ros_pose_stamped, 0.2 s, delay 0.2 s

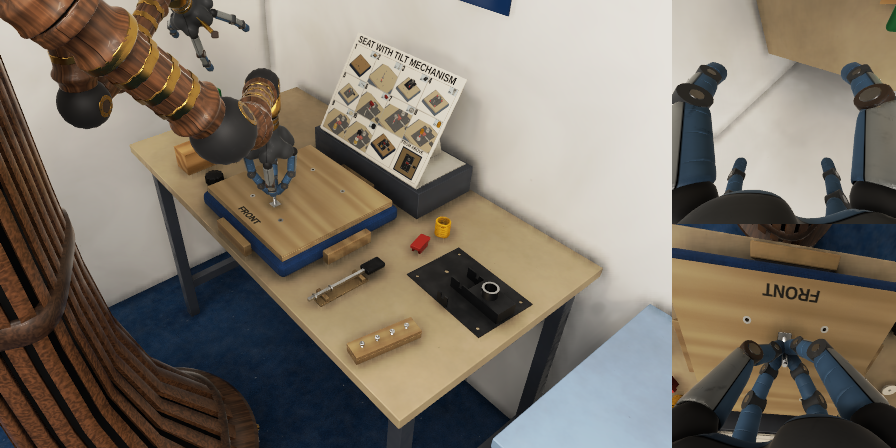R 444 260 913, 0 0 -100, 25 97 0, 2, tips 0 -9 179, 10 0 179, 0 13 179, -11 0 179. L 362 773 1151, 35 65 -67, -17 -66 -73, 195, tips 0 110 179, 110 0 179, 0 -110 179, -110 0 179. Base. Camera 306 -968 1772, 19 76 -62, 97 -25 -2
right_pose: {position: {x: 0.4440, y: 0.2603, z: 0.9129}, orientation: {x: 0.123, y: 0.992, z: 0.001, w: 0.000}}
right_gripper: {position: 0.0017}
right_thumb: {thumb_x: 0.0000, thumb_y: -0.0087, thumb_z: 0.1794}
right_index: {index_x: 0.0104, index_y: 0.0005, index_z: 0.1787}
right_middle: {middle_x: -0.0002, middle_y: 0.0126, middle_z: 0.1794}
right_ring: {ring_x: -0.0112, ring_y: 0.0001, ring_z: 0.1790}
left_pose: {position: {x: 0.3617, y: 0.7732, z: 1.1515}, orientation: {x: -0.901, y: 0.151, z: -0.130, w: 0.384}}
left_gripper: {position: 0.1954}
left_thumb: {thumb_x: 0.0000, thumb_y: 0.1098, thumb_z: 0.1788}
left_index: {index_x: 0.1098, index_y: 0.0000, index_z: 0.1788}
left_middle: {middle_x: 0.0000, middle_y: -0.1098, middle_z: 0.1788}
left_ring: {ring_x: -0.1098, ring_y: 0.0000, ring_z: 0.1788}
base: {forward: 0.0000, left: 0.0000, turn_left: 0.000}

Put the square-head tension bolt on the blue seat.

right_pose: {position: {x: 0.4440, y: 0.2604, z: 0.9119}, orientation: {x: 0.124, y: 0.992, z: 0.001, w: 0.000}}
right_gripper: {position: 0.0065}
right_thumb: {thumb_x: 0.0000, thumb_y: -0.0115, thumb_z: 0.1794}
right_index: {index_x: 0.0129, index_y: 0.0001, index_z: 0.1786}
right_middle: {middle_x: 0.0001, middle_y: 0.0155, middle_z: 0.1789}
right_ring: {ring_x: -0.0144, ring_y: -0.0001, ring_z: 0.1786}
left_pose: {position: {x: 0.3617, y: 0.7733, z: 1.1516}, orientation: {x: -0.901, y: 0.151, z: -0.130, w: 0.385}}
base: {forward: 0.0000, left: 0.0001, turn_left: 0.000}
